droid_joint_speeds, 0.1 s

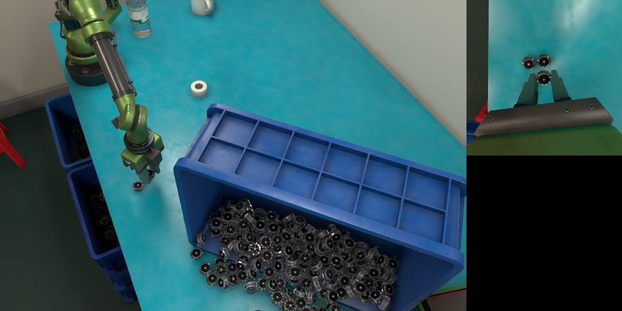R joints 41 44 -2 79 -17 66 -47, 382 -341 773, 0 -1 -100, 24 97 0, 29. Camera 779 -808 1657, -20 55 -81, 94 34 0

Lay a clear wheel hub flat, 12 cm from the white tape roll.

[0.00, 0.00, 0.00, 0.00, 0.00, 0.00, 0.00, 1.00]
